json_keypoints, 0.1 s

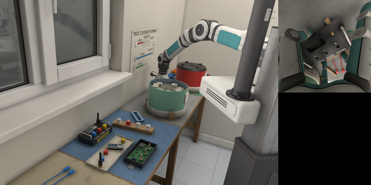R 720 205 20, 0 0 -100, -36 -93 0, 111, tips 0 -64 147, 111 -36 131, 37 51 146, -38 52 147, -107 -35 134. Base. Camera -634 648 579, 91 -19 -37, -18 -98 7
{"arm": {"points": [720.4, 204.6, 139.8, 743.6, 266.3, 19.9, 696.6, 143.7, 19.6], "thumb": [0.0, -63.8, 146.7], "index": [111.2, -35.9, 130.8], "middle": [36.7, 51.4, 146.5], "ring": [-37.7, 51.7, 146.8], "little": [-107.3, -35.1, 134.1]}, "base": [0.0, 0.0, 0.000]}

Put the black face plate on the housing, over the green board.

{"arm": {"points": [720.0, 204.0, 138.3, 741.2, 260.8, 18.7, 698.5, 148.9, 17.9], "thumb": [0.0, -57.3, 146.7], "index": [112.8, -36.6, 129.1], "middle": [32.7, 45.4, 146.5], "ring": [-33.7, 46.2, 146.8], "little": [-113.3, -37.1, 129.1]}, "base": [0.0, 0.3, 0.000]}
